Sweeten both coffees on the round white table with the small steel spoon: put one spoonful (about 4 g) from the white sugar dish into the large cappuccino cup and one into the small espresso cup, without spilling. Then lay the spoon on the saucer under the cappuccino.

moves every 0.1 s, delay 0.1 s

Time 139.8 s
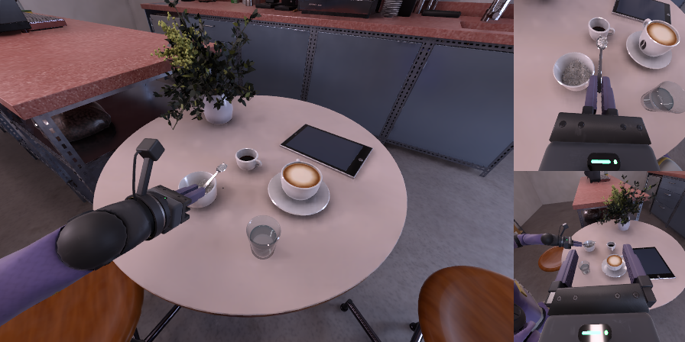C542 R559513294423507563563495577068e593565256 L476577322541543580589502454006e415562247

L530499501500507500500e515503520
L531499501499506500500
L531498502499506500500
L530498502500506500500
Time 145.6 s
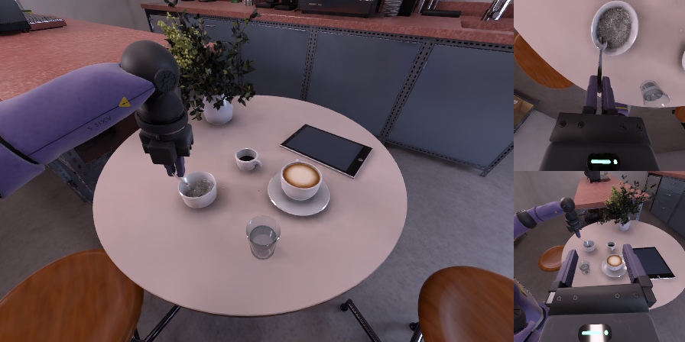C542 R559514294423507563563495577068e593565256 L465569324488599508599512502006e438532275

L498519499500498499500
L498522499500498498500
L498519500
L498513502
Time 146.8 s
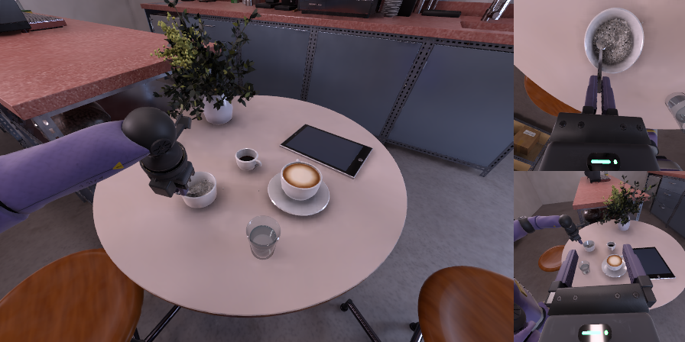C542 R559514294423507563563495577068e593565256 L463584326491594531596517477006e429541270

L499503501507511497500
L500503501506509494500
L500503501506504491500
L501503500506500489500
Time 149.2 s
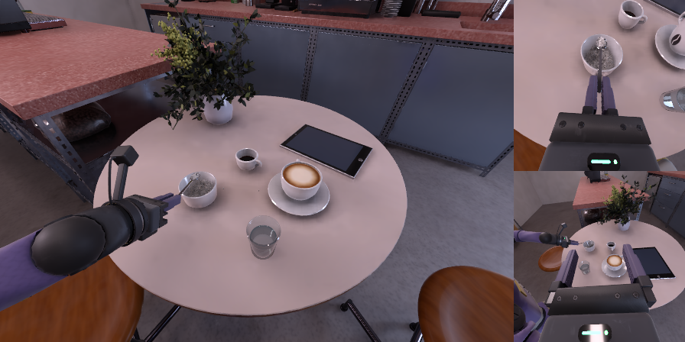C542 R559514294423507563563495577068e593565256 L461582321526552581595498470006e410554242

L502498498501501499500
L504496499502501499500
L507494499503502499500e501499505
L512492499505503499500
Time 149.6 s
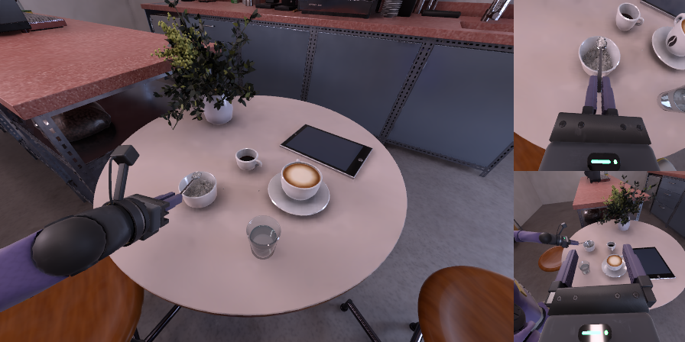C542 R559514294423507563563495577068e593565256 L463581321528550582595498469006e410555242

L518490500505504498500
L523490500505506498500
L527493501503507499500
L529496501501507499500
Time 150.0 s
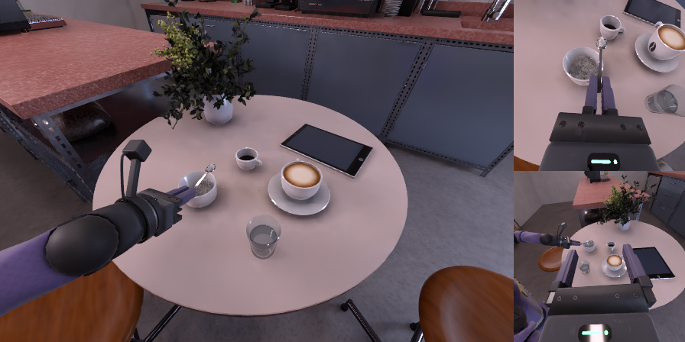C542 R557508294424507564564495577068e591559256 L470572322536544582592498461006e409550246

L530497501501507500500
L530498501500508500500e514501520
L530499502500508500500e515499520
L530499502500508500500e516501520
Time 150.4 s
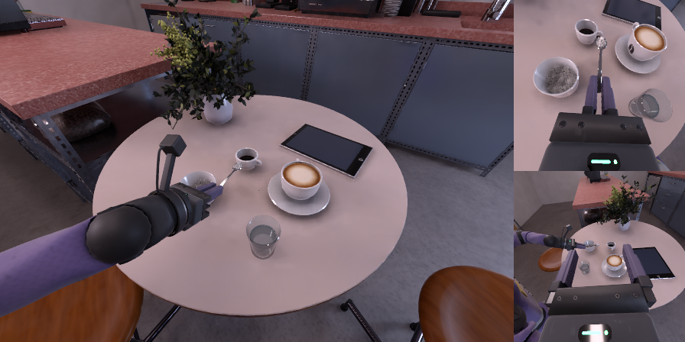C542 R559513294423507563563495577068e593564256 L485576322544544578588498452006e417557253

L531499501499507500500e517501520
L530498501499507500500
L530498502500508500500
L530498502499508500500
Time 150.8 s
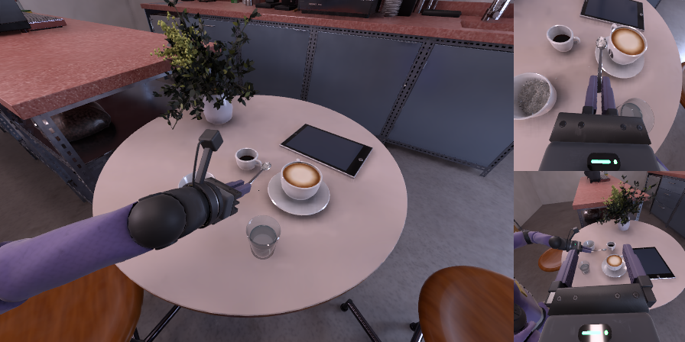C542 R559513294423507563563495577068e593565256 L499576324552545572582498442006e424558261

L529498502496507501500
L526497501493506503500
L521496501489504504500
L515495500487503504500e518476517
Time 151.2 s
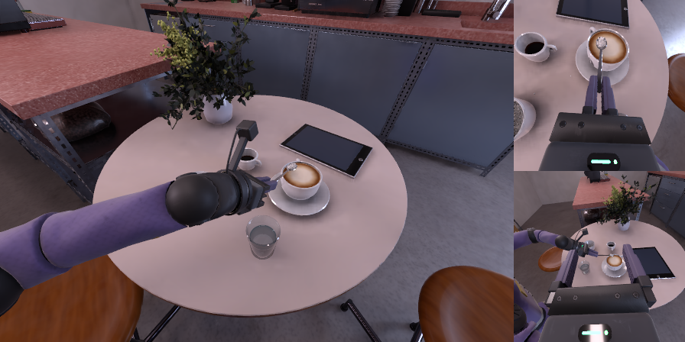C542 R559513294423507563563495577068e593565256 L511576325558552563576495435006e432555269

L509495499490502503500
L505496499494501502500
hold
hold
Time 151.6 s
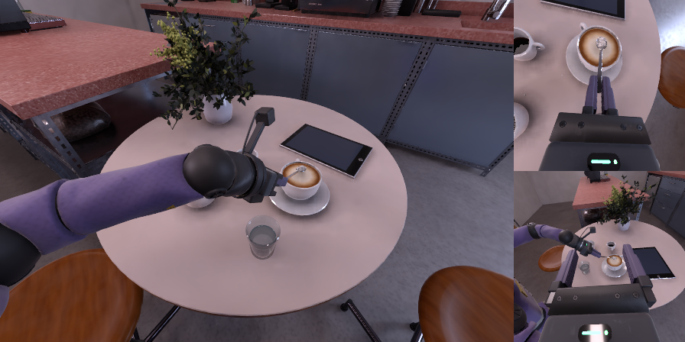C542 R558513294423507563563495577068e593564256 L515575326557563554574490434006e438547274

hold
hold
hold
L500498498496499499500
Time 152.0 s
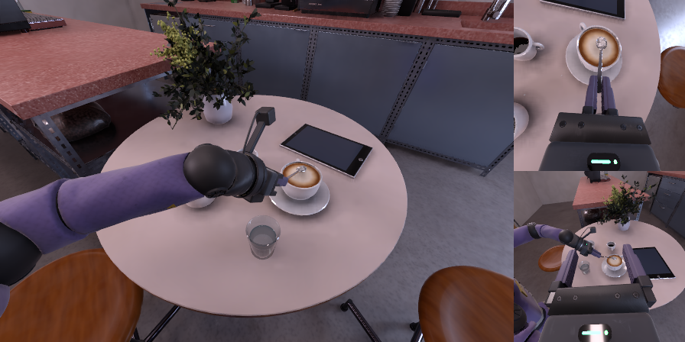C542 R558513294423507563563495577068e593564256 L515575326557563554574490434006e438547275

L501497498491497499500
L501495499488496498500
L501494499485495497500
L501494499484494496500
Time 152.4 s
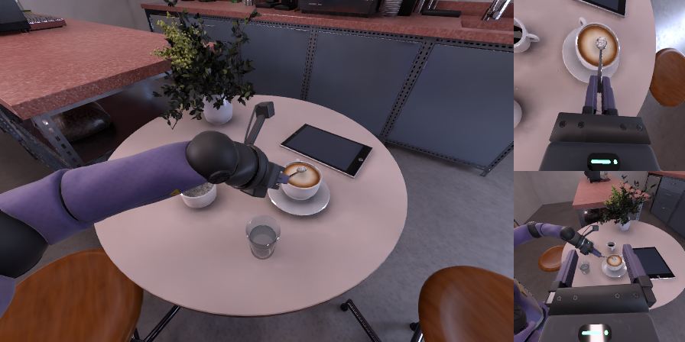C542 R558513294423507563563495577068e593564256 L516573326556569547577479440006e440546276

L501493499484494496500
L500494499484494497500
L501494500484494497500
L501494501485493496500
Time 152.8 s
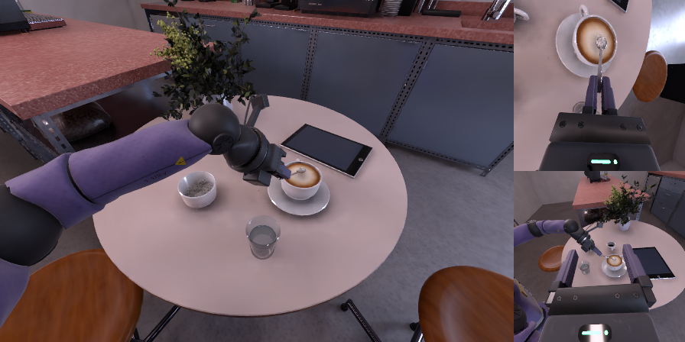C542 R558513294423507563563495577068e593564256 L516571326556576533580461455006e444543277

L501494500485493496500
L501495500485492496500
L501495501485492496500
L501495502486491496500
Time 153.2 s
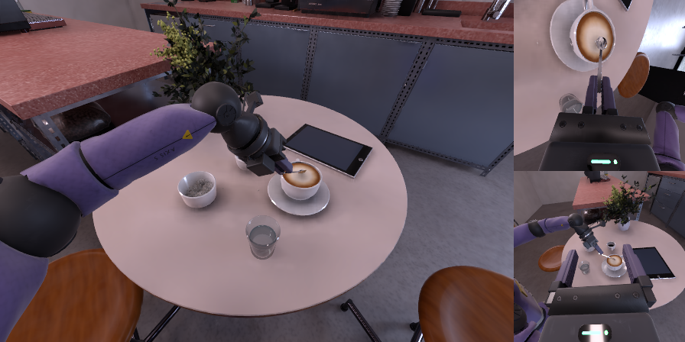C542 R558513294423507563563495577068e593564256 L517569327557579521581448475006e448542279

L501495502486490496500
L501495502486490497500
L501495502487491497500
L498491502490495499500
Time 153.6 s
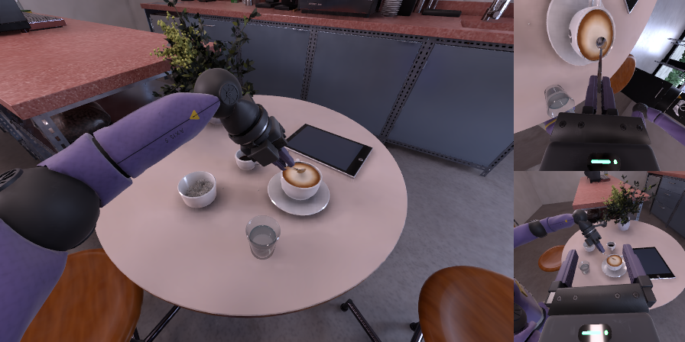C542 R558513294423507563563495577068e593564256 L518567328559580512580440499006e453540280

L492488501493500502500
L483488499498506505500
L474489497503512507500
L467492497505514508500
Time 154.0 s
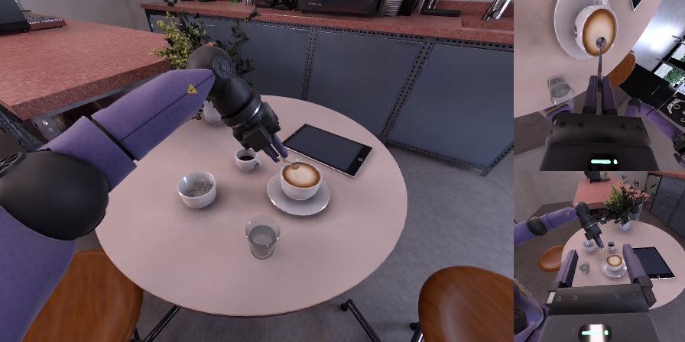C542 R558513294423507563563495577068e593564256 L513563329556583504583444500006e457536280

L462496496504515509500
L461498495504515509500
L461499495505515509500
L461500495505515509500
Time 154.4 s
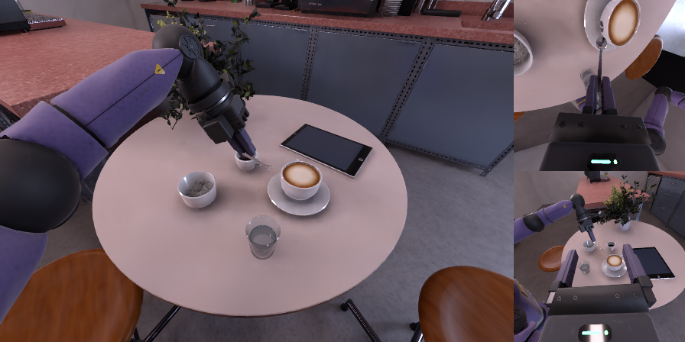C542 R558513294423507563563495577068e593564256 L499561329547588499587454481006e453533280

L461501495504515509500
L461502495504515509500
L461503495505515509500
L462504495505514510500
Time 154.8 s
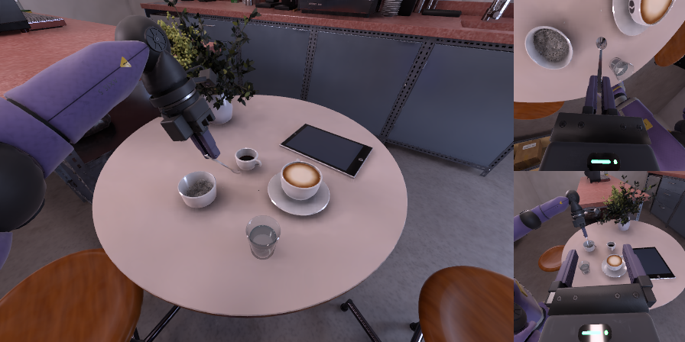C542 R558513294423507563563495577068e593564256 L480561328532595496584469456006e447531278

L463505495505514509500
L465509495504514508500
L468512495504513508500
L477511496503510506500
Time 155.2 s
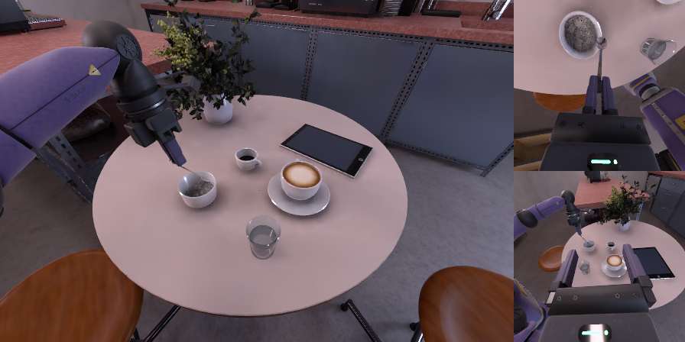C543 R555512293423507563563495578068e590563255 L461564325519598497576483437006e436530274

L486508496502506504500
L493504497
hold
L500500498500500500500
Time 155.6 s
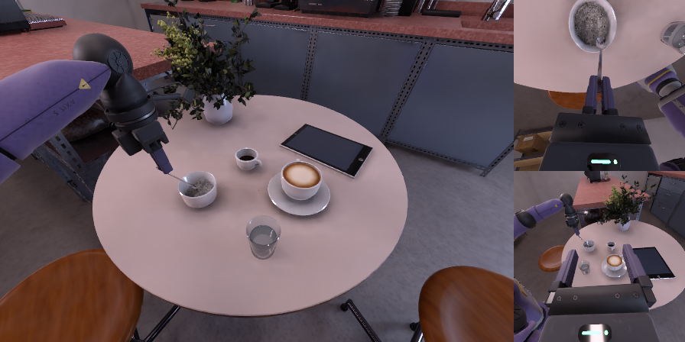C543 R555512293423507563563495578068e590563255 L456567324514599498571489431006e432531273

hold
hold
hold
hold
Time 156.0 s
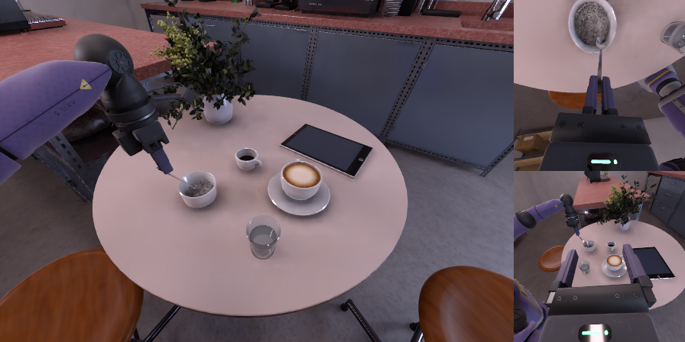C543 R555512293423507563563495577068e590563255 L456567324514599498571489431006e432531273

hold
hold
L500506497
L501513497500501500500
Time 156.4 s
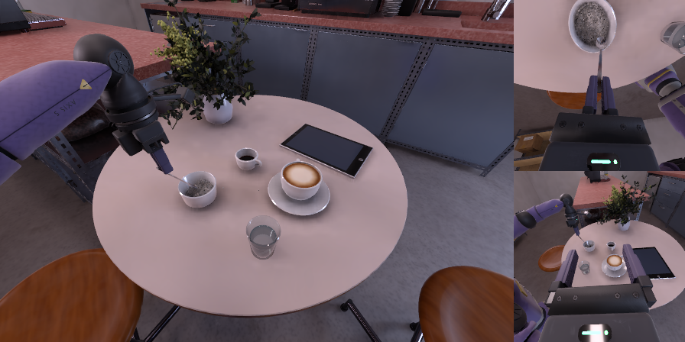C543 R555512293423507563563495577068e590563255 L456567324514599498571489431006e432531273

L501519498
L501521498500501500500
L502519499
L503513500
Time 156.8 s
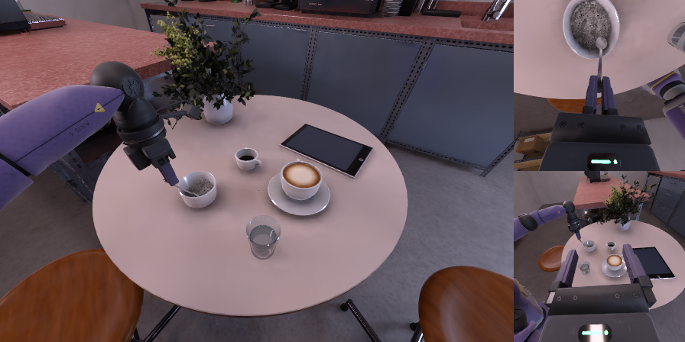C543 R555512293423507563563495577068e590563255 L457576324513599498570489430006e432535272

L504509499501496498500
L503507498502491495500
L502505497504487492500
L502504496505486491500
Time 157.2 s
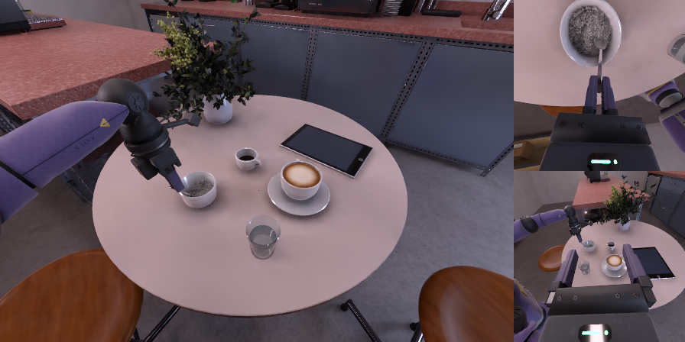C542 R559513294423507563563495577068e593565256 L462581326518598501575487436006e434539273

L502504497506486491500
L502504498508486492500
L502504499508486493500
L501504499507487494500
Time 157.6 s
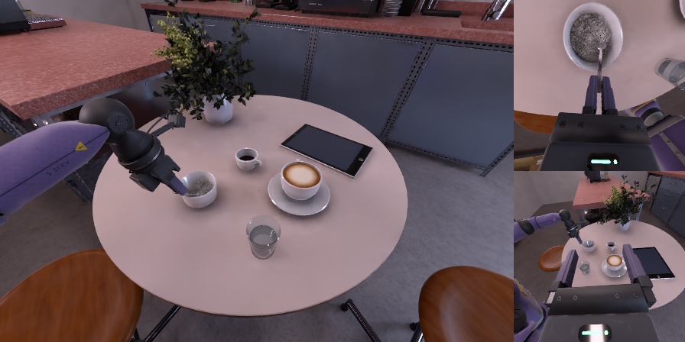C543 R555512293423507563563495578068e590563255 L460582324528594517586483452006e423542266

L501504500507489497500
L501503501508491500500
L500503501510495502500
L499503501512499504500
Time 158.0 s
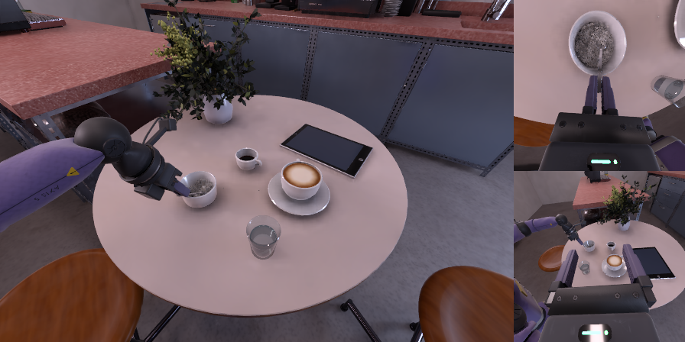C543 R555512293423507563563495578068e590564255 L461584325528591530592484463006e419545262

L499502500514502504500
L499501499515505502500
L499500498515504500500
L498499496514502498500
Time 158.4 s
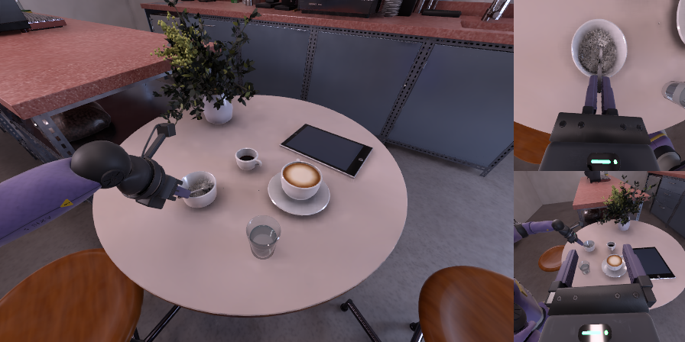C543 R555512293423507563563495578068e590564255 L460585326526583550591497458006e415547258

L498499495513501496500
L498499495512501494500
L497498496510500495500
L497496495508500496500
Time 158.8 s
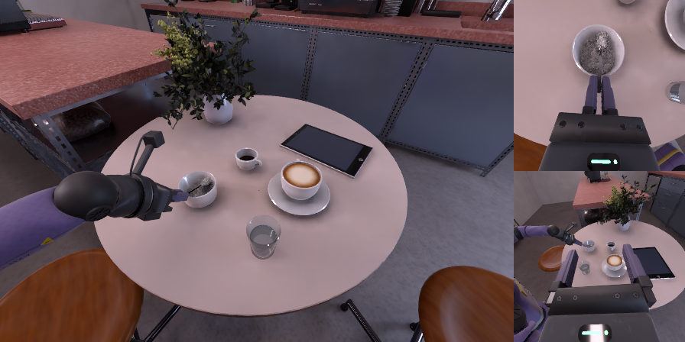C543 R555512293423507563563495578068e590564255 L460585324531570564590499457006e410550250

L497493493
L496491492502500499500e495493494
L496492492505500498500
L496494493509500496500
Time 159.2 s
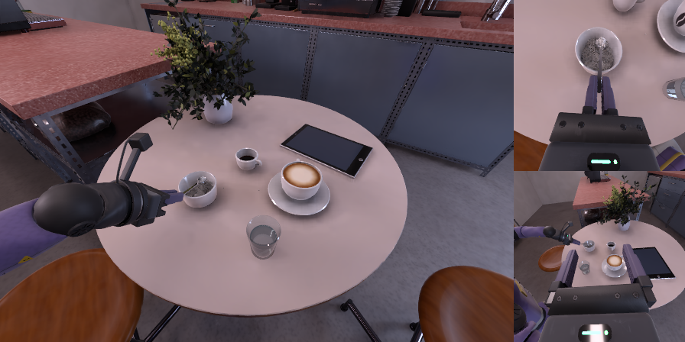C543 R555512293423507563563495578068e590564255 L458582322533565569590500457006e408550246

L496497494510500495500
L497499495509500495500
L499500496506500497500
hold
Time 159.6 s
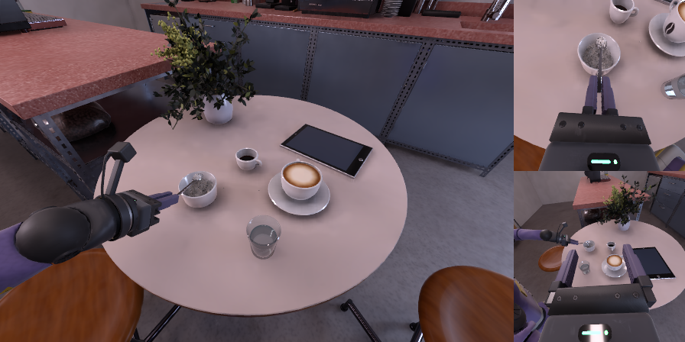C543 R555512293423507563563495578068e590564255 L457581320537552577590500456006e405551239

hold
hold
hold
hold
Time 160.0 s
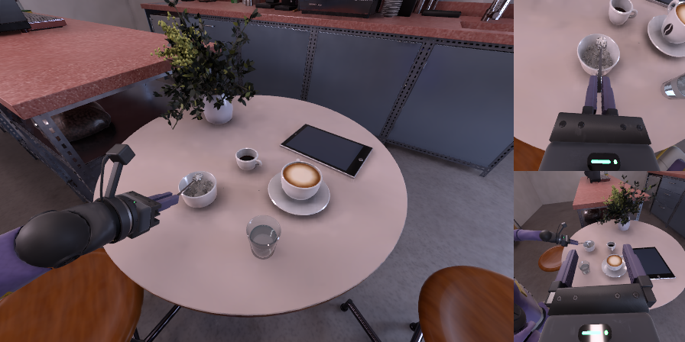C543 R555512293423507563563495578068e590564255 L457581320537552577590500456006e405552239

L501498499
L504496499501501499500
L508494500503502498500
L512492500504502498500
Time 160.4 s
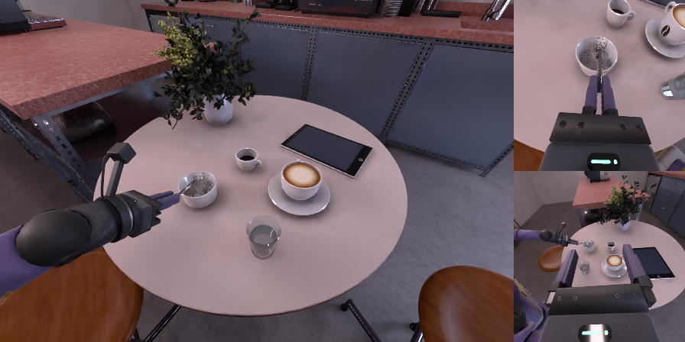C543 R555512293423507563563495577068e590564255 L459580320539550577590499456006e405552239

L518491500505503498500
L524490500505504497500
L528492501503504498500
L530495501501505499500
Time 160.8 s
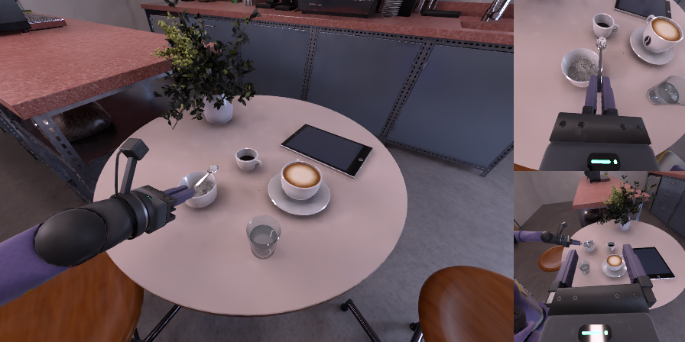C543 R555512293423507563563495577068e590564255 L466577320543545578588499452006e407555242

L531497501501505500500e513505521
L531499501500505500500
L531499501500506500500
L531499501500506500500
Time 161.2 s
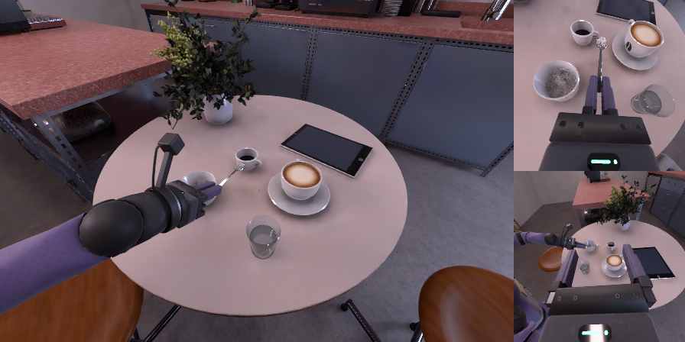C542 R559513294423507563563495577068e593565256 L485577323550544575583500445006e416558251

L531498501500505500500
L531498501499505500500
L531499501499505500500
L531499501499505500500e521498519
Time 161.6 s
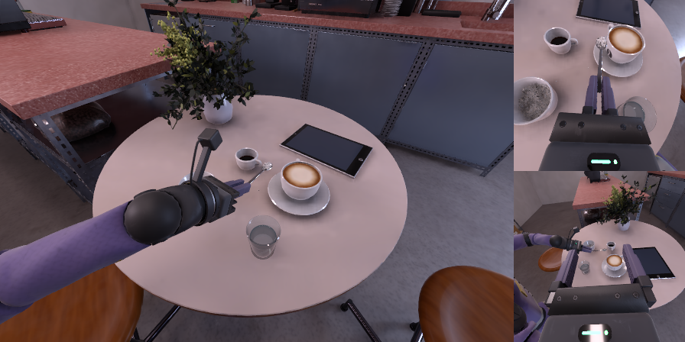C542 R559513294423507563563495577068e593564256 L499576324556545570579499438006e424561260

L529497501496505502500
L526496501492504503500
L521496500489503504500
L515495499488502505500
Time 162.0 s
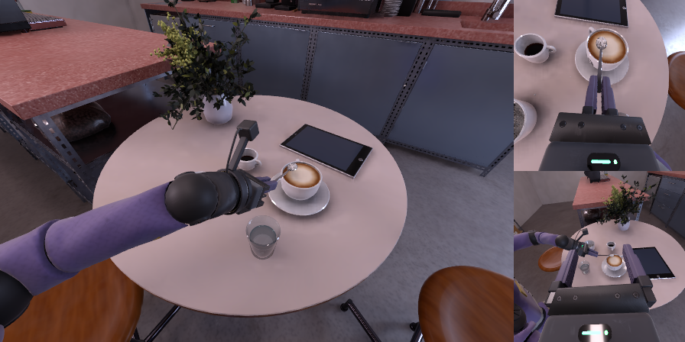C542 R559513294423507563563495577068e593565256 L511576325558553562574496433006e433558269

L509496499491501504500
L505497499494501502500
L502498498
hold
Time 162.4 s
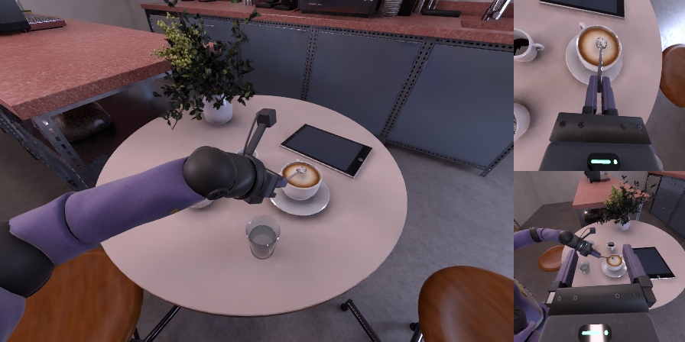C542 R558513294423507563563495577068e593565256 L515575325556563554573491433006e439553274

hold
hold
hold
L499499499
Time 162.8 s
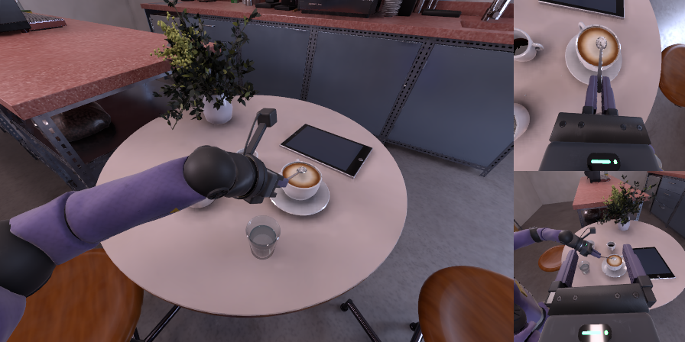C542 R558513294423507563563495577068e593565256 L515575325557563554573491433006e439553274

L499499500
hold
hold
hold
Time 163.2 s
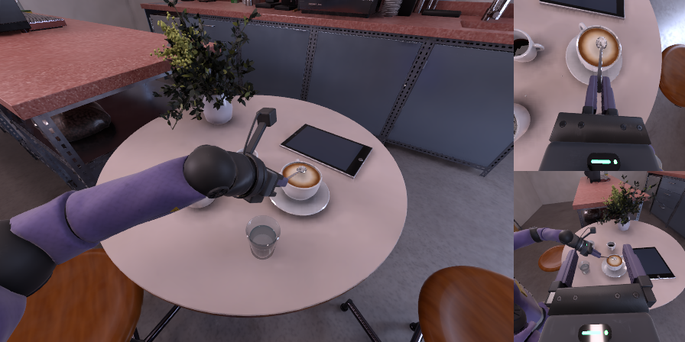C542 R558513294423507563563495577068e593565256 L515575326557563554573491433006e439553274

L500498498495498499500
L500496498490496498500
L500494498487495497500
L501494499485495497500
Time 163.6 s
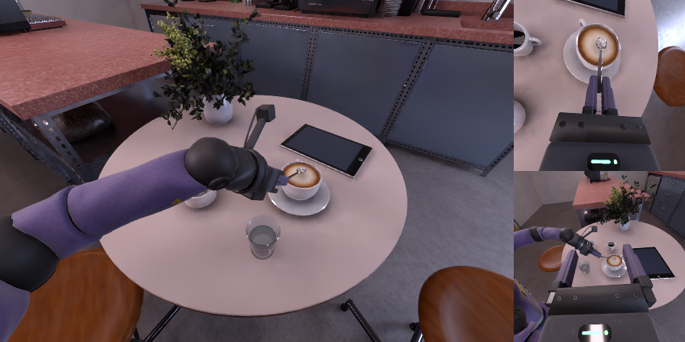C542 R558513294423507563563495577068e593565256 L515574325556567549576483437006e440552275

L501494499483494496500
L500493500483494496500
L500493500483494496500
L500494500483493496500
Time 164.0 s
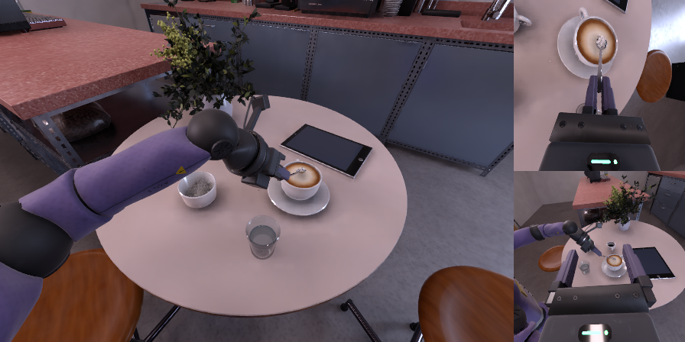C542 R558513294423507563563495577068e593565256 L516572326556575536579464450006e444548277

L501494501484493496500
L501494502484492497500
L501495501484491497500
L501494501485491496500
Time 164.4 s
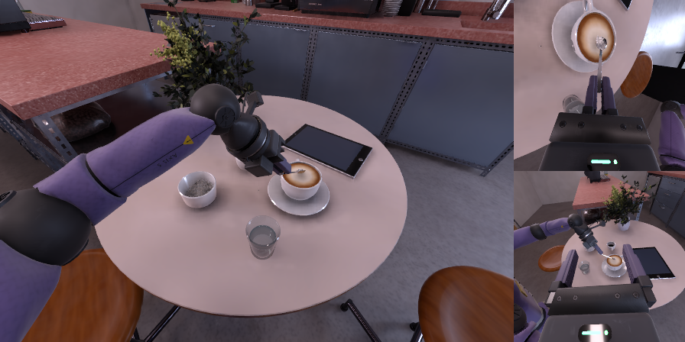C542 R558513294423507563563495577068e593565256 L516570327557579524581451468006e449546278

L501494502485490496500
L501495502485489496500
L501495502486489496500
L500494502487491497500
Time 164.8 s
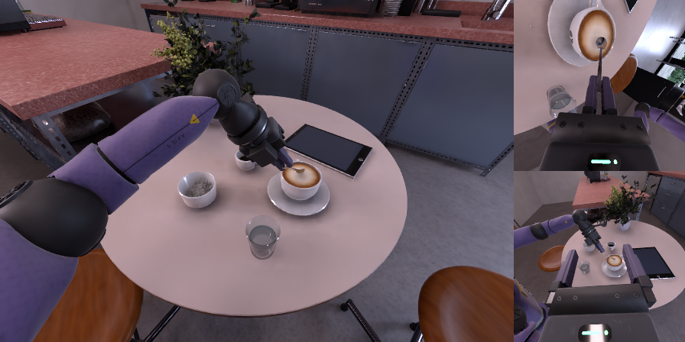C542 R558513294423507563563495577068e593565256 L517567328559580513580441497006e454544280

L492488501491498503500
L481482500496505510500
L468484497500509513500
L458490495501511514500
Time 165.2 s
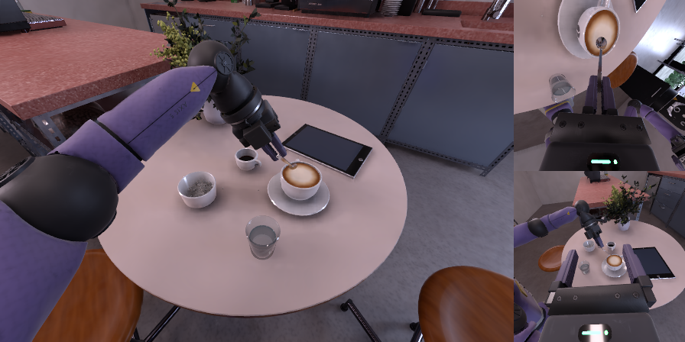C542 R558513294423507563563495577068e593565256 L512562330552585504585447503006e459537281

L452495495501511515500
L451497495501511516500
L451499494501512516500
L452502493501512516500
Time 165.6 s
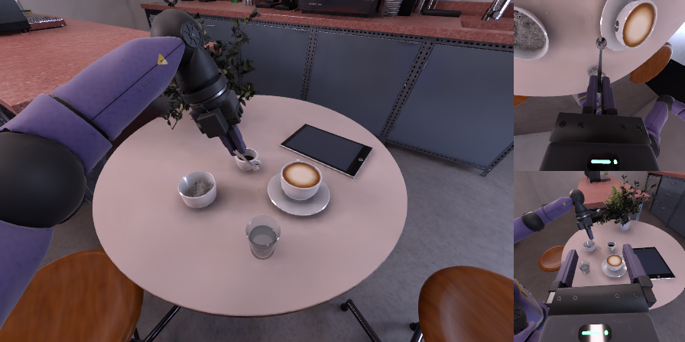C542 R558513294423507563563495577068e593565256 L492560328533595498594467488006e455531280

L452504493501512516500
L453506493500511515500
L459510493500510514500
L465513494501509512500
